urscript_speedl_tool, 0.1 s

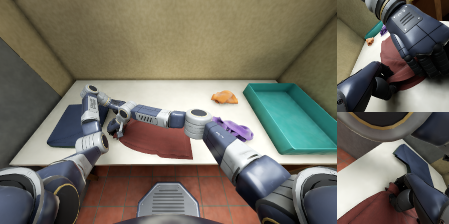R -282 605 306, 4 100 0, -100 4 0, 5, tips 16 44 119, 21 64 124, 4 65 123, -12 67 122, -28 69 109. L -281 605 436, 9 100 0, -100 9 0, 4, tips 18 -45 118, 21 -63 123, 4 -65 123, -12 -67 121, -28 -68 110. Base. Head 0 52. Camera 621, 0 79 62, 100 0 0

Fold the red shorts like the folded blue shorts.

speedl(in_tool([0.003, -0.001, 0.001, 0.03, 0.00, 0.00]), a=5) # right
rq_move(255) # right
set_thumb([-0.005, -0.046, 0.025]) # right
set_index([0.003, 0.018, 0.013]) # right
set_middle([0.000, 0.000, 0.000]) # right
set_ring([0.000, -0.014, 0.001]) # right
set_little([-0.001, -0.017, 0.000]) # right
speedl(in_tool([0.000, 0.000, 0.000, 0.00, 0.00, 0.00]), a=5) # left
rq_move(255) # left
set_thumb([-0.003, 0.045, 0.021]) # left
set_index([0.002, -0.020, 0.009]) # left
set_middle([-0.001, -0.012, 0.016]) # left
set_ring([0.000, 0.012, 0.001]) # left
set_little([-0.001, 0.020, 0.000]) # left
set_base([0.000, 0.000, 0.00])
set_head([0.00, 0.00])
